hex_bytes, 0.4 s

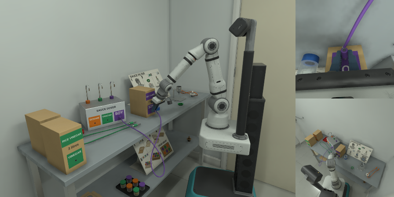R 26 497 1358, -37 88 31, -64 0 -77, 15. Base. Camera 1370, -1 29 96, 100 4 0

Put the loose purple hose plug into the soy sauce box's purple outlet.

7137F5883800800800FFF800800800
